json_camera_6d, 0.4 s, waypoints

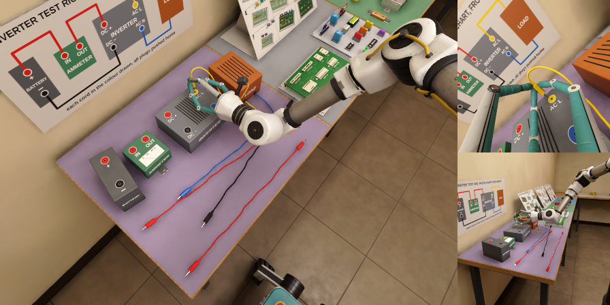R -114 -216 892, -70 -54 48, 30 39 87, 8, tips 0 -8 198, 15 9 199, -6 4 198. Base. Camera 819, 3 -47 -88
{"arm": {"position": [-0.114, -0.216, 0.892], "rotation": [0.653, -0.749, 0.110, 0.298, 0.389, 0.872], "gripper": 0.008, "thumb": [0.000, -0.008, 0.198], "index": [0.015, 0.009, 0.199], "middle": [-0.006, 0.004, 0.198]}, "base": [0.000, 0.000, 0.000]}

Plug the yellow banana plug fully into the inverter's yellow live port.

{"arm": {"position": [-0.112, -0.215, 0.897], "rotation": [0.664, -0.740, 0.106, 0.273, 0.373, 0.887], "gripper": 0.000, "thumb": [0.001, -0.003, 0.196], "index": [-0.002, -0.001, 0.192], "middle": [0.003, 0.005, 0.195]}, "base": [0.000, 0.000, 0.000]}
